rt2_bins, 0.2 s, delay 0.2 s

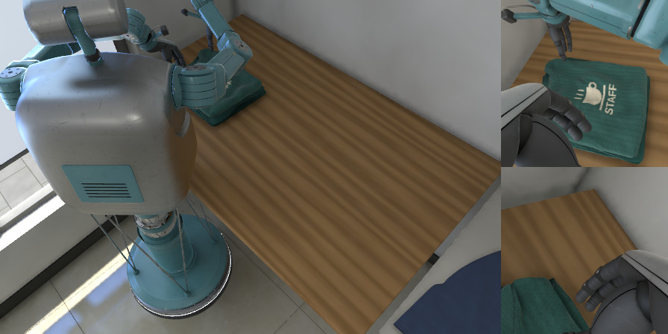R 637 -196 904, -23 12 -97, 84 -48 -26, 38, tips 15 20 125, 21 73 125, 4 74 125. L 320 -123 1042, -34 -38 -86, -94 8 34, 50, tips 15 -14 124, 21 -79 125, 4 -79 125. Base. Camera -694 -447 1888, 59 7 -80, 4 -100 -6

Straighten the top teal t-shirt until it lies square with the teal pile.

0 128 128 125 128 128 128 153 128 128 128 128 128 128 128 128 128 128 128 128 128 128 128 122 128 128 128 128 128 128 128 128 128 128 128 128
